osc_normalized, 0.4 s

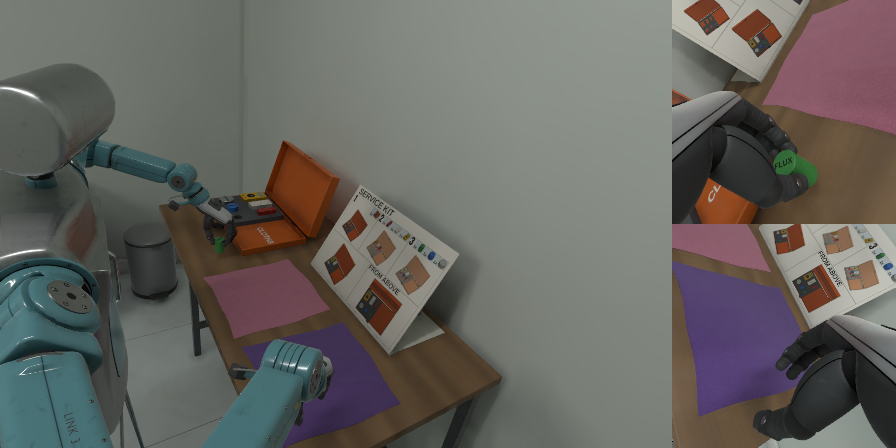R 418 -307 118, 0 0 -100, 81 58 0, 49, tips 15 15 124, 21 78 125, 4 79 125. L 448 354 65, 0 0 -100, -87 49 0, 20, tips 15 -28 124, 21 -63 125, 4 -63 125. Base. Camera 165 -702 730, 49 74 -47, 86 -50 12

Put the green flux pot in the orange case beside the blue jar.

[0.000, 0.000, 0.000, 0.000, 0.000, 0.000, -0.02, 0.000, 0.000, 0.000, 0.000, 0.000, 0.000, 0.000, 0.000, 0.000, 0.214, 0.361, 0.214, 0.000, 0.000, 0.000, 0.89, 0.000, 0.000, 0.000, 0.000, 0.000, 0.000, 0.000, 0.000, 0.000, 0.000, 0.000, 0.000]
